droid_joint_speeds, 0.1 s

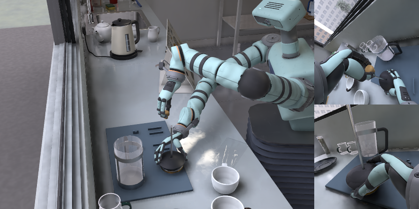R joints 95 -6 -80 46 47 -16 109, 537 345 40, -19 81 -55, 96 27 8, 81, tips 14 -13 101, 18 88 105, 4 91 104. L joints 131 75 -101 99 129 -128 158, 560 325 239, 1 0 -100, -36 -93 0, 19, tips 13 -23 105, 20 -54 106, 5 -55 105. Torso joints 150. Base. Camera 461 1330 889, 11 -85 -52, -99 -11 -2

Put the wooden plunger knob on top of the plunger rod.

[0.00, 0.01, 0.00, 0.00, 0.00, 0.01, 0.00, 0.07, 0.000, 0.000, 0.000, 0.000, 0.000, 0.000, 0.000, 0.000, 0.000, 0.02, 0.26, -0.03, 0.28, -0.03, -0.01, 0.03, 0.94, 0.000, 0.000, 0.000, 0.000, 0.000, 0.000, 0.000, 0.000, 0.000, 0.000, 0.000, 0.000, 0.00]
